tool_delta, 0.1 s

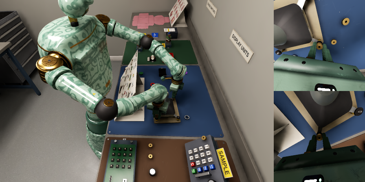R 79 785 553, 0 100 0, 94 0 -34, 20. L 211 785 721, 0 100 0, 46 0 89, 20. Base. Camera 848, -4 71 70, 100 5 0

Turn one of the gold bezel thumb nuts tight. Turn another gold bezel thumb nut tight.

R500500500500500550498 L501501501501501547498 B500500500
